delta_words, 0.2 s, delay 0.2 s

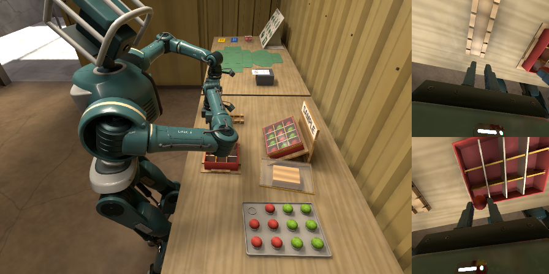R 5 650 864, 0 100 -1, -10 -1 -99, 32. L 24 606 1073, -1 100 -1, -9 -1 -100, 20. Base. Camera 746, -2 62 78, 100 4 0

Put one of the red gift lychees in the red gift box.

R down 14 near 1 ccw 1 close 2 L right 0 B500500500
